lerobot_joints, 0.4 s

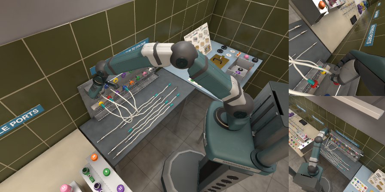R joints -2 48 70 37 -60, 744 7 301, 10 -52 -85, 59 72 -37, 6, tips 15 31 124, 16 62 125, 7 43 74. Torso joints 790. Base. Camera 335 516 983, 18 -63 -75, -96 -28 1
{"j1.pos": -2.4, "j2.pos": 47.5, "j3.pos": 69.8, "j4.pos": 36.6, "j5.pos": -60.1, "grip.pos": 7, "thumb_x.pos": 15.3, "thumb_y.pos": 31.4, "thumb_z.pos": 124.1, "index_x.pos": 15.6, "index_y.pos": 62.2, "index_z.pos": 125.1, "middle_x.pos": 6.6, "middle_y.pos": 43.4, "middle_z.pos": 73.9, "t1.pos": 789.9, "forward.pos": 0.0, "left.pos": 0.0, "turn_left.pos": 0.0}

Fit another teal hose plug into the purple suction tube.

{"j1.pos": -1.8, "j2.pos": 47.6, "j3.pos": 68.5, "j4.pos": 37.8, "j5.pos": -60.1, "grip.pos": 7, "thumb_x.pos": 15.2, "thumb_y.pos": 31.6, "thumb_z.pos": 124.1, "index_x.pos": 15.5, "index_y.pos": 62.4, "index_z.pos": 124.8, "middle_x.pos": 6.6, "middle_y.pos": 43.7, "middle_z.pos": 73.5, "t1.pos": 789.8, "forward.pos": 0.0, "left.pos": 0.0, "turn_left.pos": 0.0}
